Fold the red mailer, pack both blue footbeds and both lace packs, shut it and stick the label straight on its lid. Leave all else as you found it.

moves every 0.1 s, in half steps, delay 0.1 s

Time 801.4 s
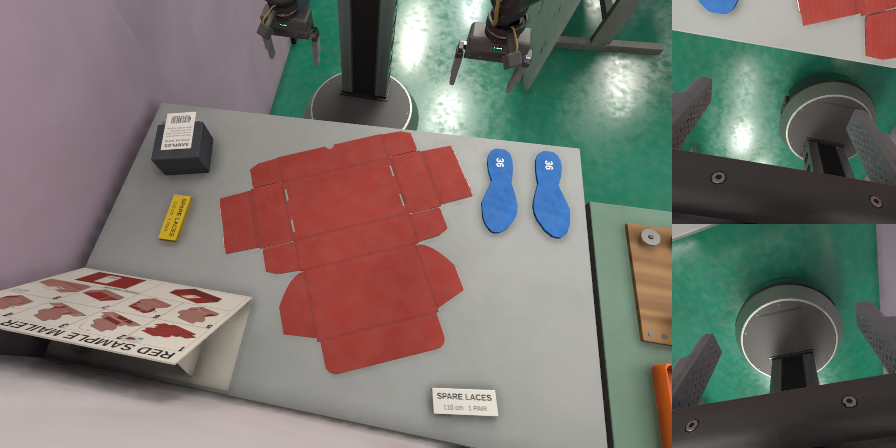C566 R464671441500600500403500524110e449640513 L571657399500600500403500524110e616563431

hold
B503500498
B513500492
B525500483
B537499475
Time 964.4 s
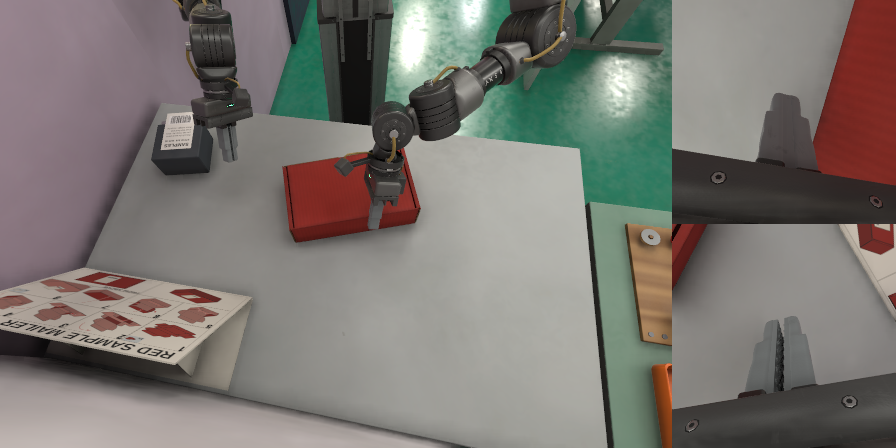C566 R434661359494581441445448435010e408638460 L510678326484582445487554583000e585623393

R455504530480492511505e467468569 L510492510492506508500
R452508548475490515500e464452595 L513490515490508510500
R447514570471488517508e469436619 L517488523487508511500
R442518586469486519500e469420625 L519484529494502510500
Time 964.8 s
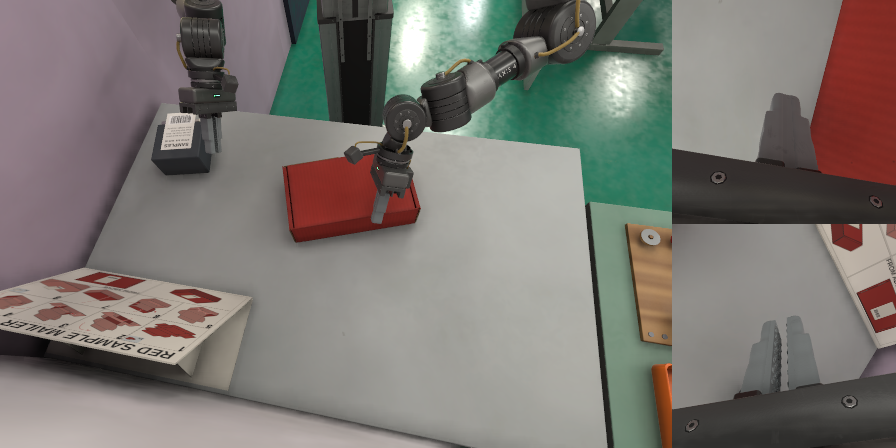C566 R424662366492570429456434439008e397630474 L512676328477577441488558580000e593622394

R442518588467486519504e471416613 L521484533502496506500
R444516586467486519500e476418591 L519486533508492504500
R444516584467488519504 L523492533510490502500
R446516582467486517500 L523494535512490503500
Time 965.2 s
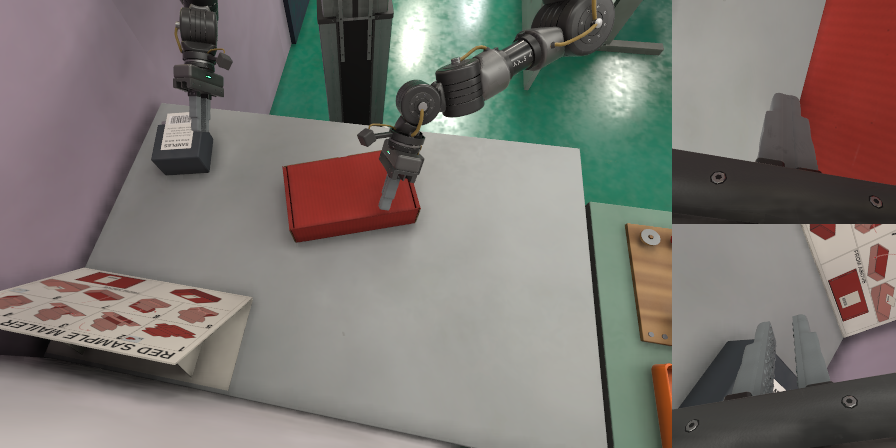C566 R412665383492552415472417452016e390613497 L516673335474575440484558580000e601622398

R446518582469486517504 L520494537512490503500
R444516586469486519500 L520492537512490503500
R446518586467486519504 L520492537510490502500
R446516584467486519500 L521492535510490502500
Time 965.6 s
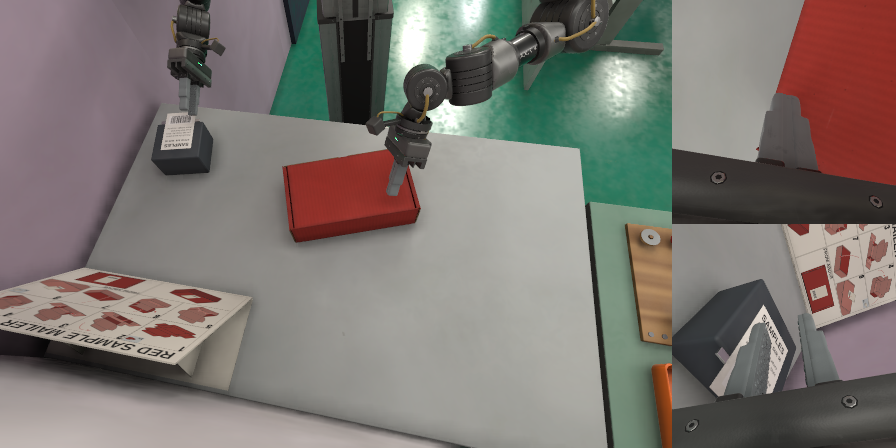C566 R400669401495531405487406470024e389601507 L521671342476580444477551583000e602626405

R449516580469486517500 L521492533510490502500
R468510553480490511500 L513496521508492500500
R489504520 L506500508504496500500
hold
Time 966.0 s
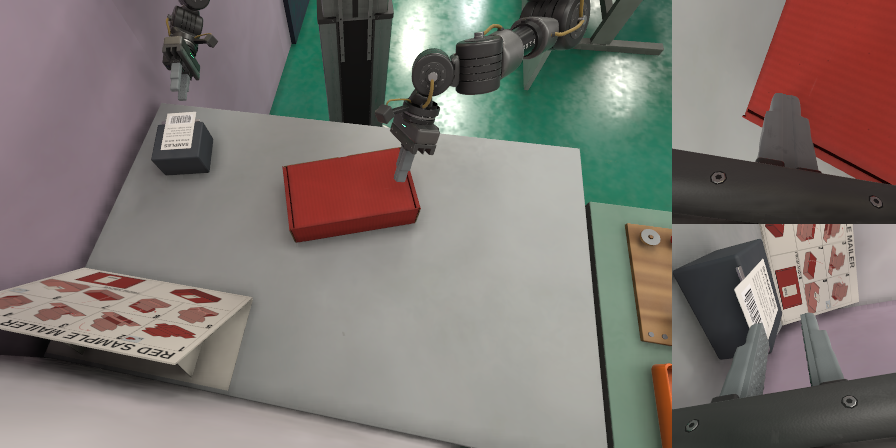C566 R390672417503511401500401489028e393602510 L525670349478583448470545584000e599632413

hold
hold
hold
R498532494490500500500
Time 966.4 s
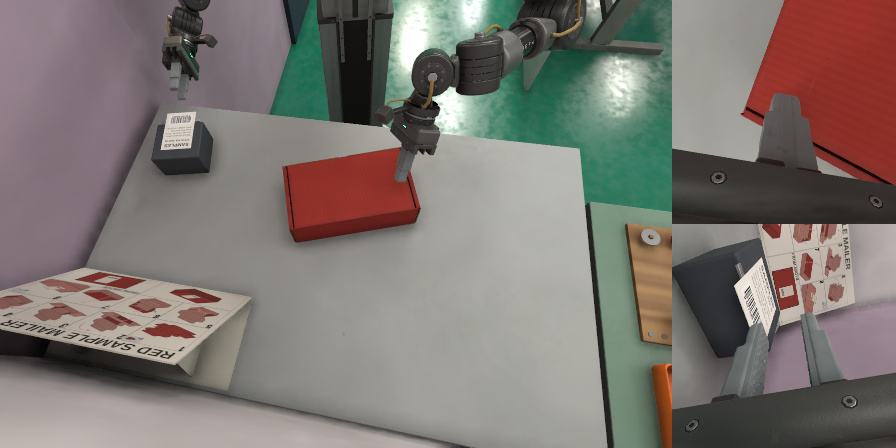C566 R391672417502511401500401489028e393602510 L525670349478583448470545584000e599632413

R497562484482498499500
R499554470486498499500
R500524462494500500500
R502506462
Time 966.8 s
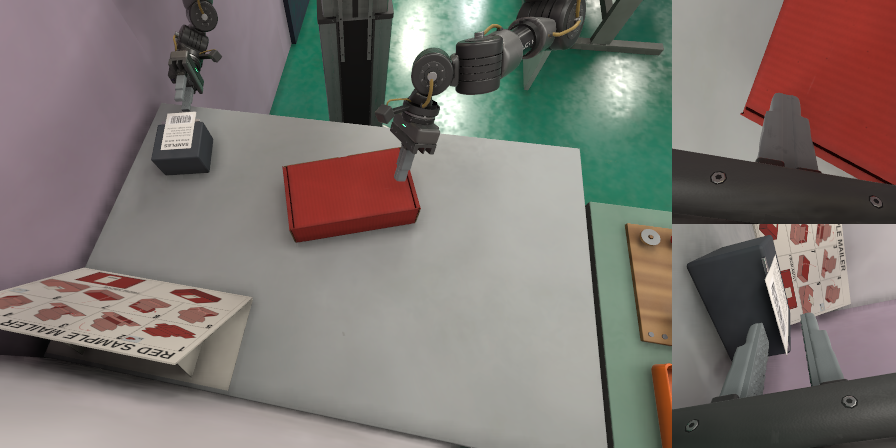C566 R390681414503502400500400498028e400614504 L525670349479583448470545584000e599632413

R502502464
R501500476
hold
hold
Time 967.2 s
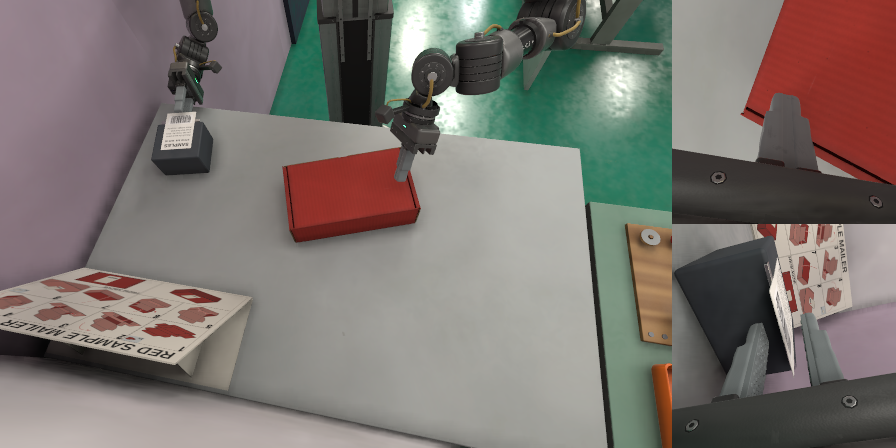C566 R390682406503501400500400499028e399617500 L525670349479583448470545584000e599632413

R500500500500500500472
hold
hold
hold
